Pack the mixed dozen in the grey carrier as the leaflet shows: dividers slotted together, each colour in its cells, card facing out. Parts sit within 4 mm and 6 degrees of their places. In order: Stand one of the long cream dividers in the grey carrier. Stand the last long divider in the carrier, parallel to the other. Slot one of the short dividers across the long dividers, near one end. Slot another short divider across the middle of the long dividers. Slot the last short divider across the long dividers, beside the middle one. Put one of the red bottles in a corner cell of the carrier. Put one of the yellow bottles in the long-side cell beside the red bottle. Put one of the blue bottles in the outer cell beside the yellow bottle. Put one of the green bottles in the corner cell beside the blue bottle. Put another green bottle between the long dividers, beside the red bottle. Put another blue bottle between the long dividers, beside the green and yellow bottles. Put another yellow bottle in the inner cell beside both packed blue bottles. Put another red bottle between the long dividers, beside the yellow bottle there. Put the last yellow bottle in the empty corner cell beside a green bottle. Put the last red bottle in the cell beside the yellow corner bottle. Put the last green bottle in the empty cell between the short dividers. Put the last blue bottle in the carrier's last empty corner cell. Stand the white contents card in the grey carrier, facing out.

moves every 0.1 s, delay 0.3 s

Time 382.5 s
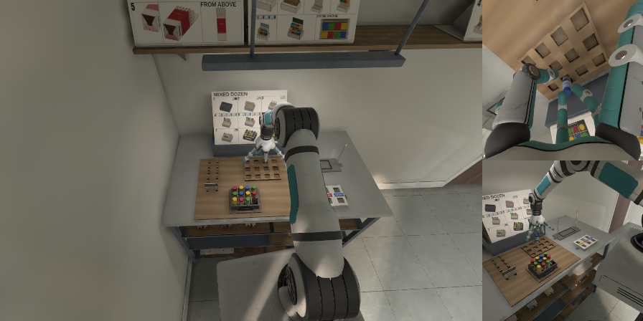C550 R534711435500600499495501600034t500475647i611464631m515520647r485520646l389464631e538596351

R502509503
hold
hold
R500498499500500501500
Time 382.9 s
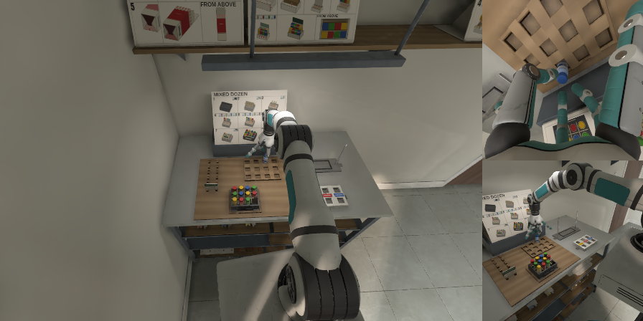C550 R537717444500600499495501600034t500475647i611464631m515520647r485520646l389464631e540608353

hold
R501499499500500500500
R501500499t500502500i501500498m499498500r501499500
R500505499m499498499
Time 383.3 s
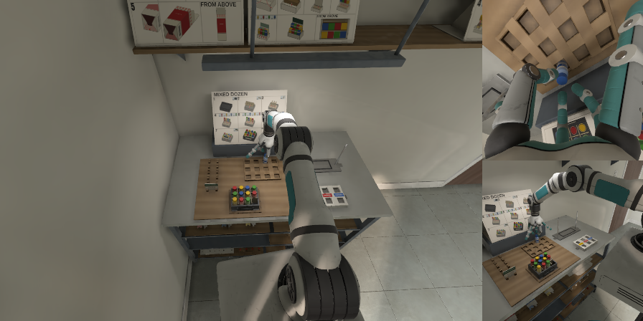C550 R537718445500600500495500600034t500475647i611464631m515520647r485520646l389464631e540608354

R500510499t500505498i500500499m497496498r503497499l501500500
R501509499t500502500i503499497m498498500r501498500l499499498
R501505499t500504501m498497501r502497501l498499498
Rt500503501m498498501r502497501
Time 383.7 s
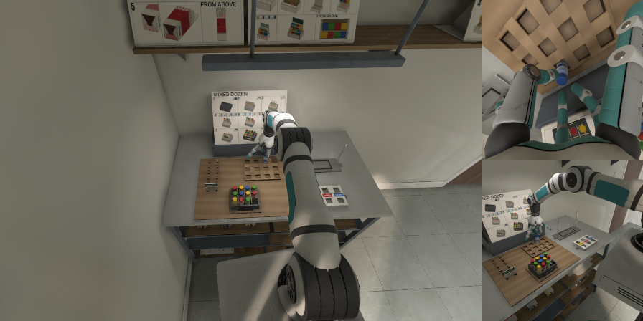C550 R537719445500600500495500600031t500477646i609465632m514519646r486520646l389464631e540611354

Rt500505500m497496500r503496500
R501499498t500506500m497495500r504495500
Rt500505500m497496500r504495500
R500498499t500501499m499499499r501499499
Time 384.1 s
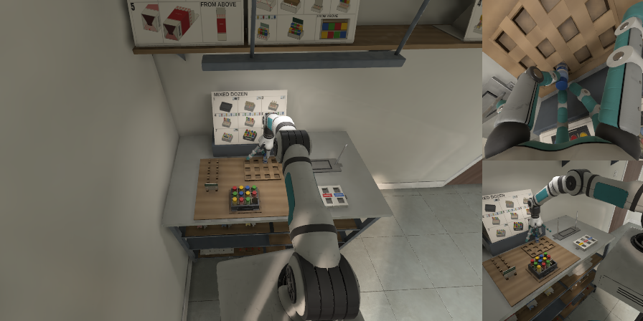C550 R537722445500600500495500600023t500481647i610465632m511516647r488516647l390464631e540612354

R500492499t500504497i502499498m498497497r502497497l499500499
R500484498t500508495i499500500m496495496r504495496l502501502
R500473495t500509495i496501503m495494496r505493496l506502505
R498467489i494502505l507502506
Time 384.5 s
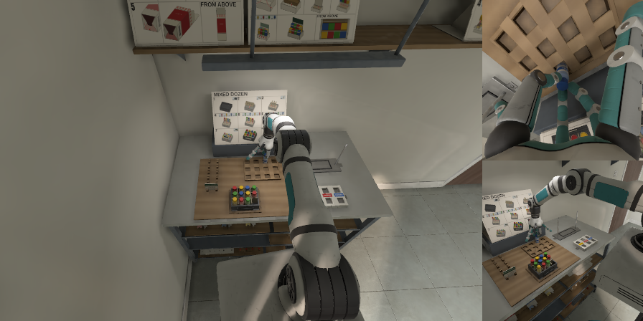C550 R537721445500600500495500600018t500483647i610464632m510514647r490514648l389464631e540611354

R494471476i496502503l507502505
R491479462i498501502l506502505
R489483454i499500501l505502504
R488485452l506502504
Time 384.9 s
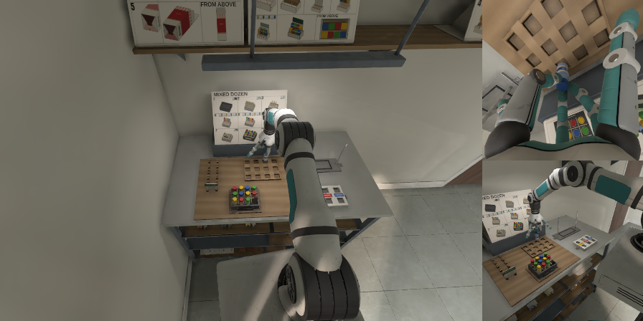C550 R536710441500600500495500600016t500485646i602467638m510513646r490514647l394466636e539595350

R487487451l502501502
R488489450
R488490450r505493496l501500500
R488491450
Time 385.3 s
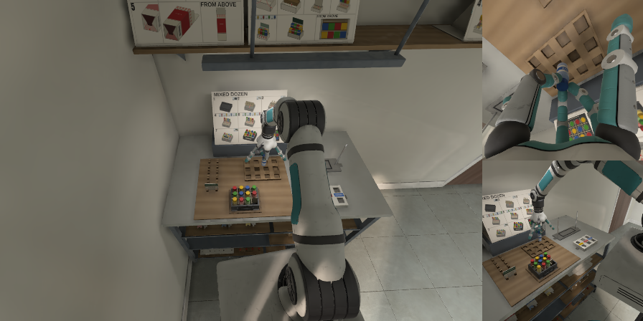C550 R531703422500600501495499600016t500485646i600467640m509513646r490514647l402468641e536574341

R488493450
R487495450i500500499l504501502
R488497450
R489501451l505502502
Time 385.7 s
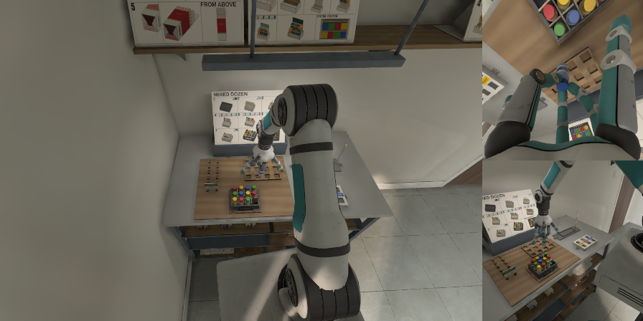C550 R526699400500600501495499600016t500485646i599467640m509513646r490514647l403468642e534560330

R491509459
R493517470l504501502
R496519482
R499516491
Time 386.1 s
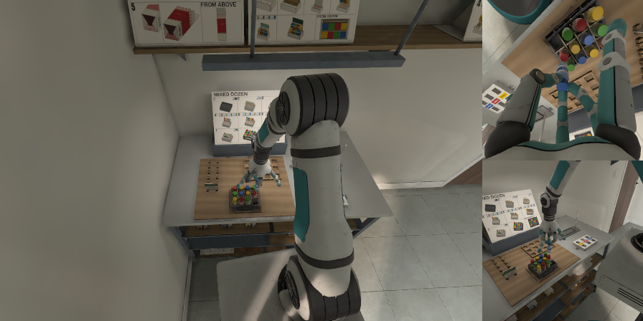C550 R520699379500600500495500600016t500485646i595469643m509513646r490514647l408470644e531553322

R501508496
R501502498
hold
hold
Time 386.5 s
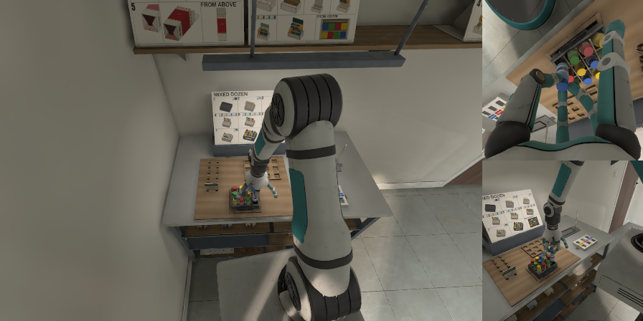C550 R518707372500600500495500600016t500485646i595469643m509513646r490514647l411470645e529555324

R501500499501500500500
R501502499503500499500
R501505499
R501510499
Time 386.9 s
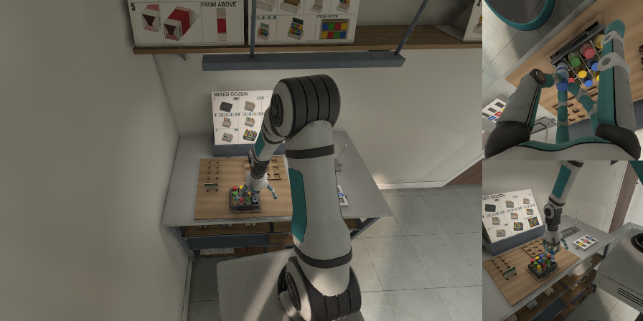C550 R518707372500600500495500600016t500485646i595469643m509513646r490514647l411471645e529555324

R501517499
R501522499
R501521499
R501517499t500506497i504499498m497496498r504495497
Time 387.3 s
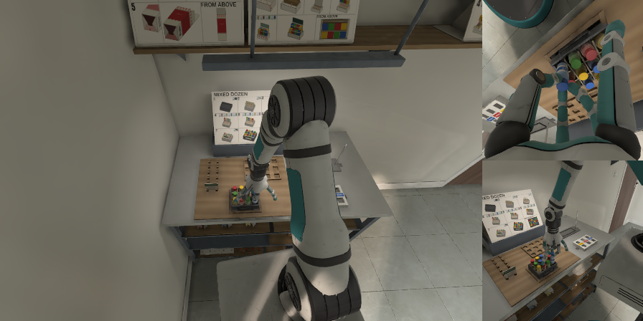C550 R518712372501600502495498600016t500485646i595469643m509513646r490514647l411471645e528558327

R501511499t500502499i501500499m499499499r501498499
R501505499t500499500i499500500m500501500r500501500
R501501499
Rt500499500i500500501m500501500r499501500
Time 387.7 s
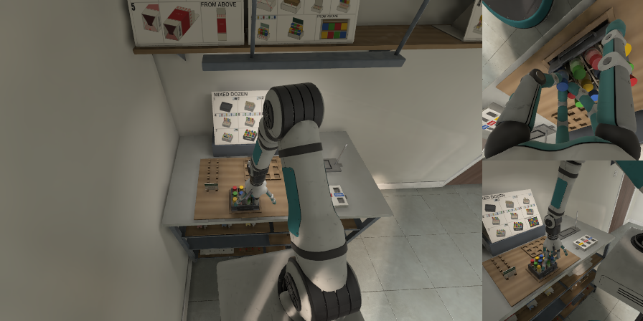C550 R518720372501600502495498600017t500484646i596469642m510513646r490514647l411471645e527564332

Ri502500499m501501500
Rt500496500i504499498m502503500r498502500l496499498
Rr498502500
Ri504498497l493498496
R501497500
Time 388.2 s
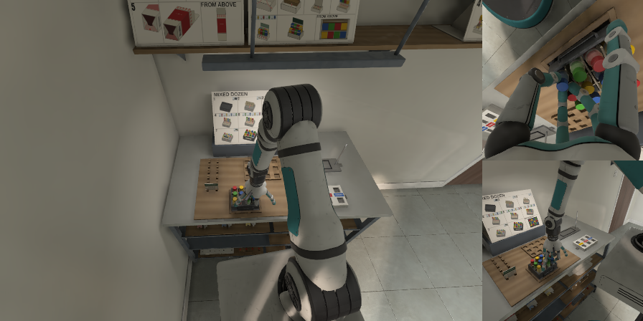C550 R518721372501600502495498600021t500482647i597469642m511515647r489516647l410470645e527564332

R501489500
R497481501t500503500i515496488m499498500r502497499l482495487
R488478504t500505500m497496500r504495500
R477480509t500505500l487496490
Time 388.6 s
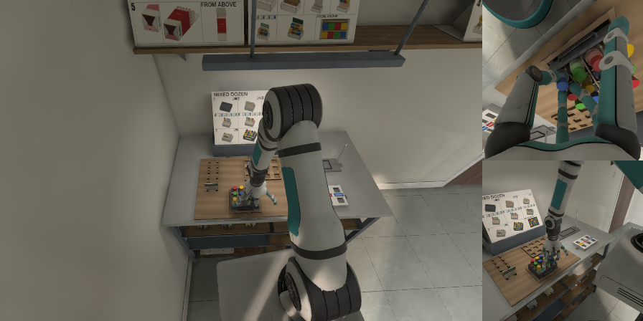C550 R518719372501600502495498600026t500479647i597468642m512517647r487517647l404469642e527563331

R464486514499500500500t500502499m499498499r502498499
R454493518t500501500m500499500r501499499
R449497520m500499500
R449499520
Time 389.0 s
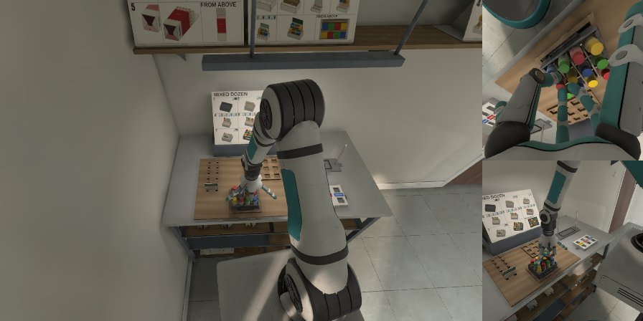C550 R508711376501600502495498600016t500484646i612464630m510514646r490513647l388464630e522560327

R450501519499500501500m499499500
R451504519
R451506519
R452509519
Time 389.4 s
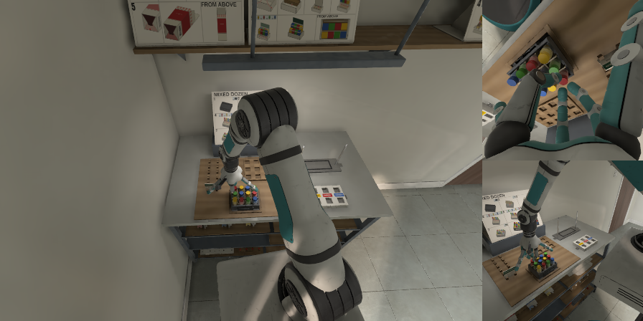C550 R485711385502600501495499600016t500484647i613464629m510513647r491513646l388464630e512567329

R456512517500500502500
R464514514
R479516508
R492514503
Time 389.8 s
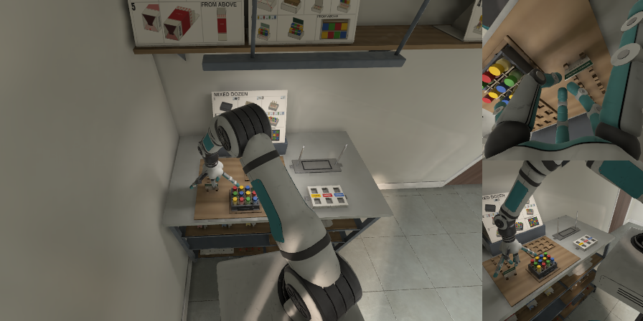C550 R464715393501600500495500600015t500484647i613464629m509513646r491513646l388464630e501579333

R498507501
hold
hold
hold
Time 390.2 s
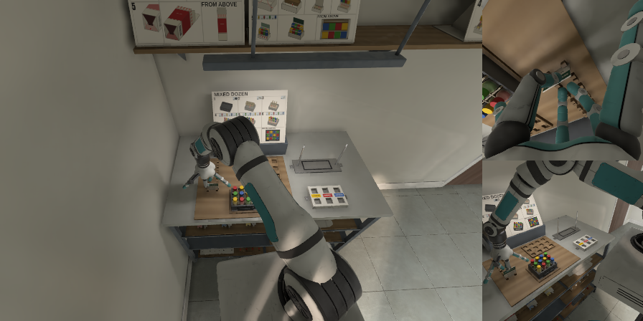C550 R458721396500600500495500600015t500484647i613464629m509513646r491513646l388464630e498587335

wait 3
R502499499
hold
hold
R501503499
R501508499t500502500m499499500r501499500
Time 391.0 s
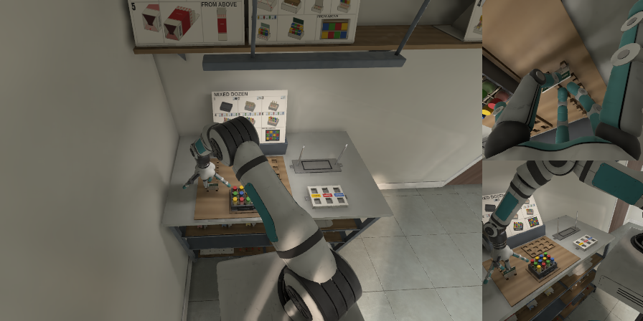C550 R458721396500600500495500600015t500484647i613464629m509513646r491513646l388464630e498587335

R501508499t500505500m497496500r502497500
R502505499t500505500
Rt500505500m497496500r503496500
Rt500505500m497496500r503496500
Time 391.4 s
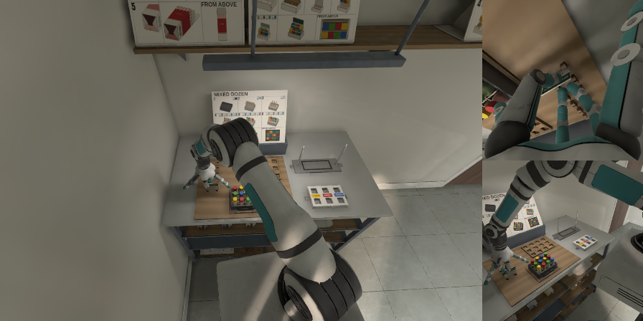C550 R457724396500600500495500600012t500486647i613464629m508512647r491512646l388464630e497589335

Rt500505500m496495500
Rt500505500m495494502r504496500
Rt500500499m499499499r505494502
Rt500503498m496495496r504496499
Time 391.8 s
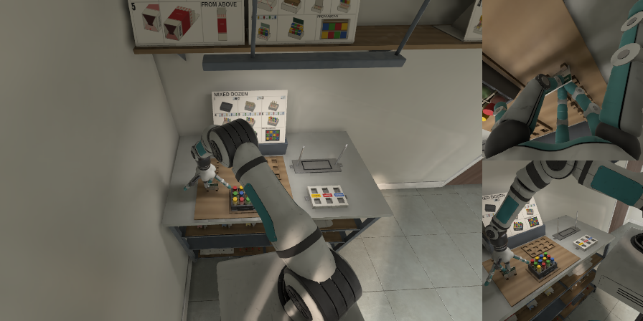C550 R458725396500600500495500600004t500492647i613464629m506508648r493509647l388464630e497589335

R501498499t500507496i498500502m494493493r504496494l503501503
R501492499i495501504m494494495l506502505
R501483499t500506497i494502505
R503470498i495502504l505502504
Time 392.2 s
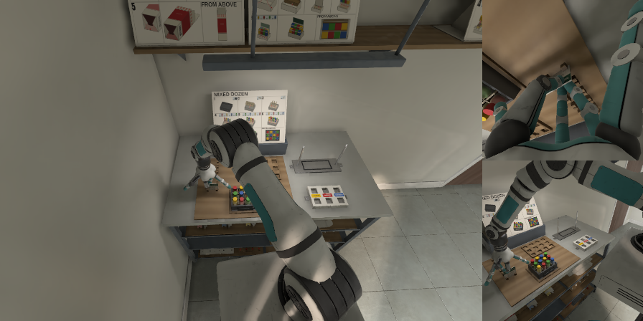C550 R458725396500600500495500600002t500492647i612464630m506507649r493507650l388464630e497589335

R507462495i494502505m495493496r504496497l506502505
R517465488501500500500i494502505l506502505
R528472481
R535477476502500500500i498500501l501500501
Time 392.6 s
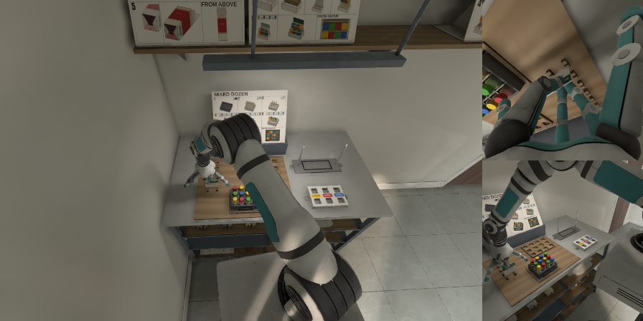C550 R459713395500600500495500600002t500493647i606466635m506507649r493508647l395466636e500580332

R539481473
R541484470502500499500l498499498
R542487470502500499500i498501501l498499498
R543492470502500500500
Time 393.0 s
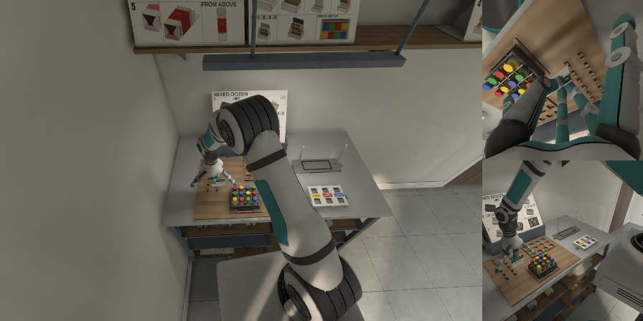C550 R473703385499600503495497600002t500493647i601467639m506507649r493508647l398467639e508564325

R543498471502500500500i497501502
R538504473
R532510477501500500500
R524523484
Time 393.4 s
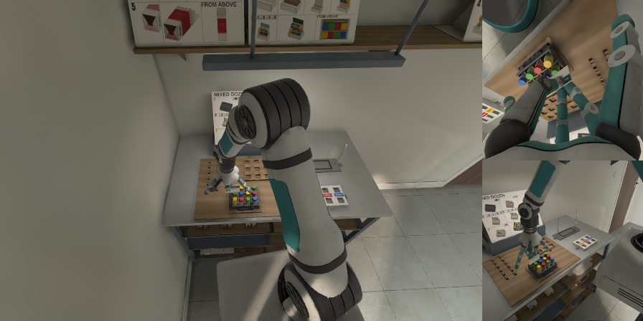C550 R491700373499600507495493600002t500493647i599468640m506507649r493508647l400467640e517553317

R516533489501500499500
R509529493
R505519496
R503508498
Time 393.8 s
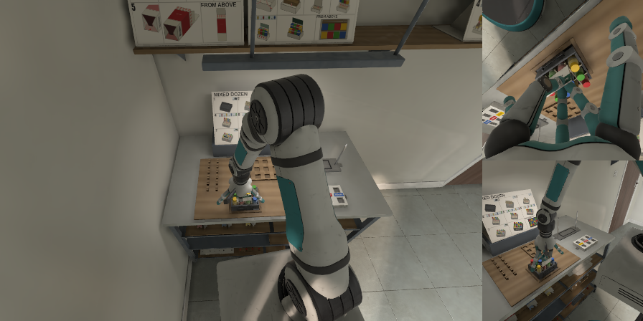C550 R501709365500600508495492600002t500493647i598468640m506507649r493508647l400467640e519555321

R502501499
R502499499
hold
hold
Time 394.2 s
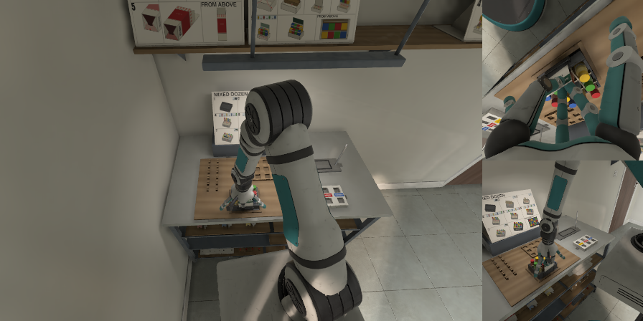C550 R503715364500600509495491599002t500493647i598468640m506507649r493508647l400467640e518558324

hold
R501500499501501502500
R501501499502502504500
R501501499503503504500
R501502498503503503500
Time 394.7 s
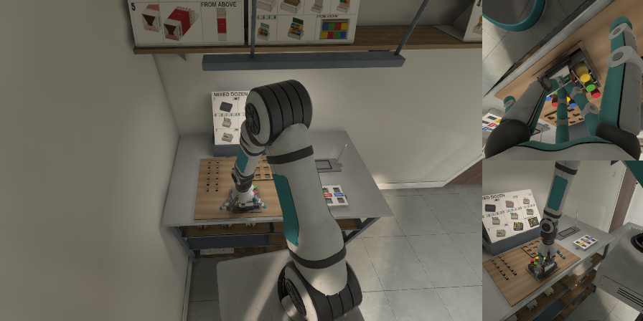C550 R503715364500600509495491599002t500493647i598468640m506507649r493508647l400467640e518558324

R501504498t500504498i499500500m495492495
R502506499
R501507500500500501500
R501508500
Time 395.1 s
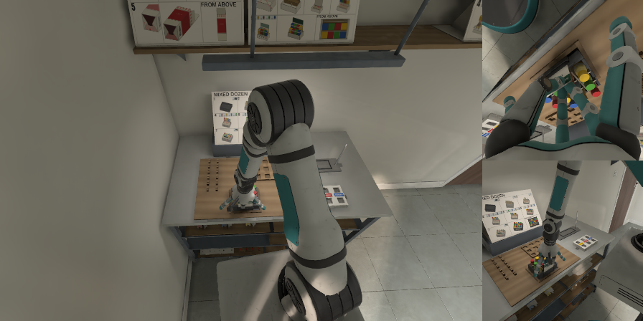C550 R503716364495599513499487599002t500493647i598468641m506507649r493508647l400467640e519558324

R501507499
R501505498
R501502499
hold
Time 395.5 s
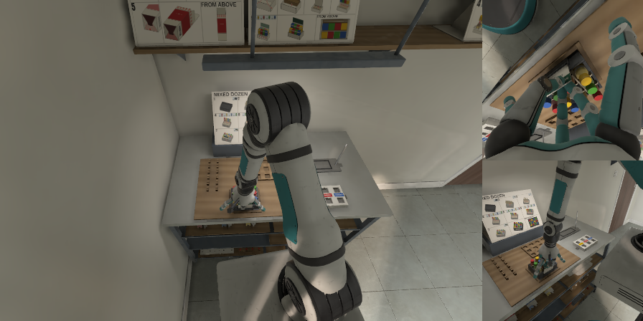C550 R503720364495599512500487599002t500493647i597468641m506507649r493508647l400467640e518561327

hold
R502500499t500503498m496494496r503497498l497499498
R501501499t500501499m499498499r501499499l499500499
R501501499t500499500m500501499r500501500l499500500
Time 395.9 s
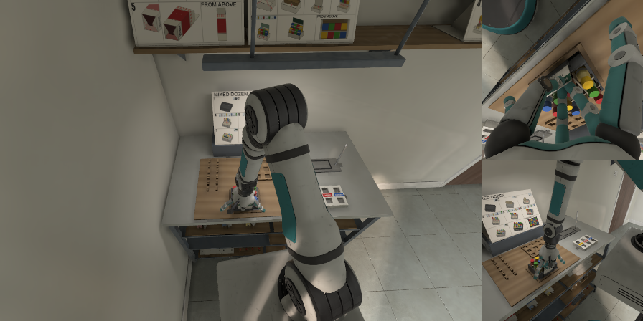C550 R503721364495599512500487599002t500493647i597468641m506507649r493508647l400467640e518562327

Rm501501499l501500500
Rt500499500r499501500l501500501
R501498499m501501500r499501500
R501490499t500497500m501502500r498503500
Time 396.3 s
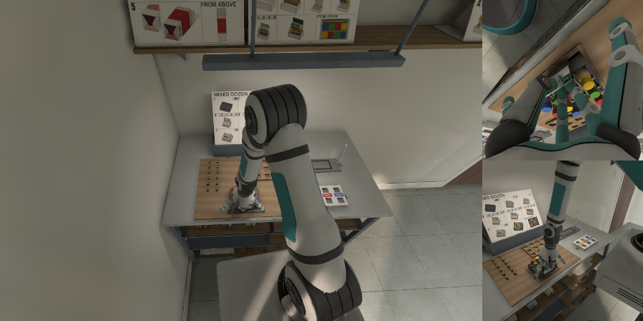C550 R503721364495599513500487599005t500491648i597468641m507508649r493509647l399467639e518562328

R502480499t500498500i501500499r499501500l497499498
R505467499t500495500i504499497m502504500r498503500l495498496
R510457499499500499500t500493500i509497494m503505499r497505500l494498495
R523457499496499498500t500491499i511496492m504507498r495508499
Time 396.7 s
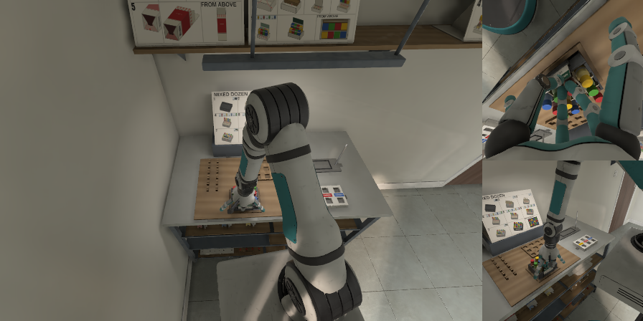C550 R503717364495599513500487599009t500489647i597468640m508509648r491511647l401468641e519559325

R536463499495498498500t500490500i510497493m505508499r494509500l489497491
R544470498494498497500t500490500m506509500r493510500
R544475498493498497500t500489500i504499496m507510500r493510500l492498494
R535482498494498497500t500489499i502499498m507510500r493510500
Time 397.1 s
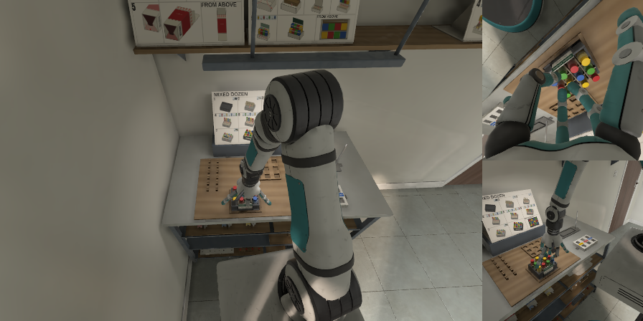C550 R512700364496600509498491600025t500480647i608465633m512516646r487517646l398467639e528547313

R524489498496499498500t500489500m507510500r493510500l496499497
R512495499i502500499r496506500l496498496
Rt500496500l497499497
Rr501500500
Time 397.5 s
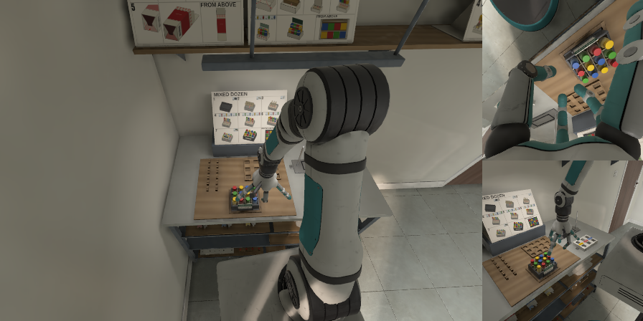C550 R527692363499600500495500600052t500466647i612463629m520527647r479529647l390465632e536543308

Rr501499500l497499497
hold
hold
hold
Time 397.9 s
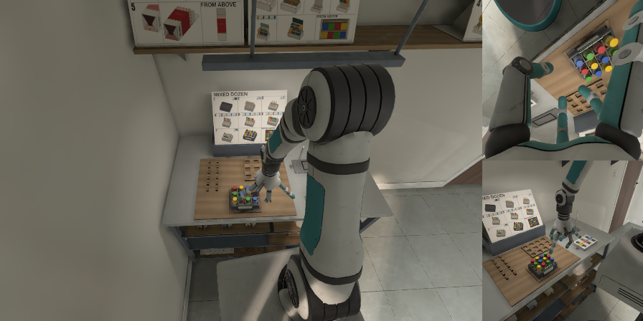C550 R528691363500600500495500600060t500462647i613464629m522531647r478531647l389464631e536543308

R501500498
hold
hold
hold
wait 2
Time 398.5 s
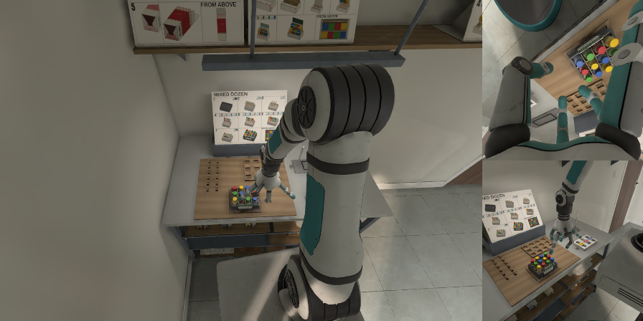C550 R528692363500600500495500600060t500462647i613464629m522531647r478531646l388464630e536543308

hold
hold
hold
hold
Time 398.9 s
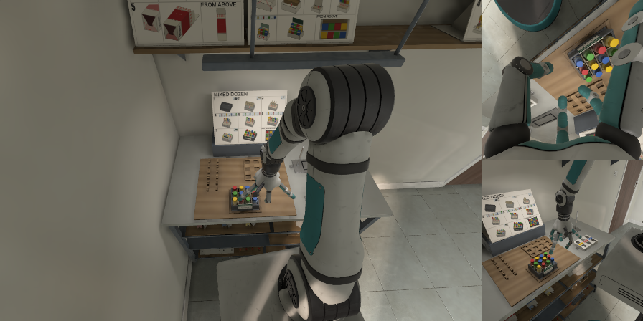C550 R528692363500600500495500600060t500462647i613464629m522531647r478531646l388464630e536543308

hold
hold
hold
hold
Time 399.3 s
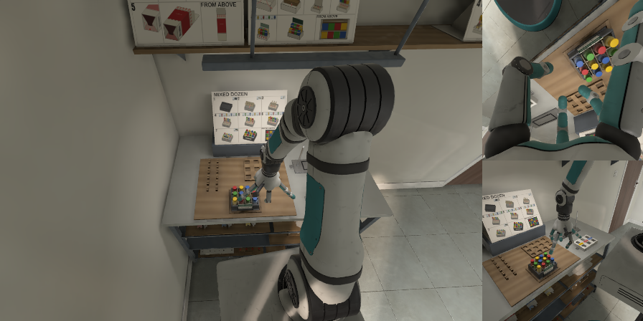C550 R528692363500600500495500600060t500462647i613464629m522531647r478531646l388464630e536543308

done
